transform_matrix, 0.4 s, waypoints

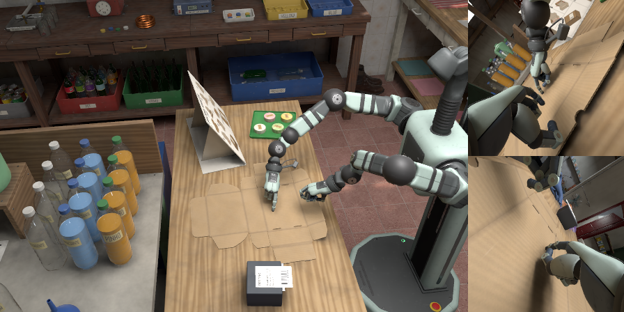R 639 -28 825, 18 8 -98, 22 97 12, 0, tips 28 65 79, 24 92 102, 5 34 54, -8 31 49. L 495 31 864, 18 -4 -98, -97 19 -18, 22, tips 14 -17 88, 13 -66 91, 5 -37 63, -9 -34 55. Base. Camera 831 1120 2069, -4 -75 -65, -99 9 -5
right matrix: -0.959 0.218 0.180 0.639 0.235 0.969 0.076 -0.028 -0.158 0.115 -0.981 0.825; gripper: 0.000; thumb: 0.028 0.065 0.079; index: 0.024 0.092 0.102; middle: 0.005 0.034 0.054; ring: -0.008 0.031 0.049
left matrix: -0.191 -0.966 0.177 0.495 -0.982 0.186 -0.041 0.031 0.007 -0.181 -0.983 0.864; gripper: 0.022; thumb: 0.014 -0.017 0.088; index: 0.013 -0.066 0.091; middle: 0.005 -0.037 0.063; ring: -0.009 -0.034 0.055
base: 0.000 0.000 0.000

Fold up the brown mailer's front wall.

right matrix: -0.970 0.198 0.144 0.631 0.202 0.979 0.014 -0.031 -0.138 0.042 -0.990 0.804; index: 0.028 0.068 0.106
left matrix: -0.204 -0.964 0.170 0.476 -0.979 0.201 -0.040 0.030 0.005 -0.175 -0.985 0.831; gripper: 0.026; thumb: 0.014 -0.013 0.090
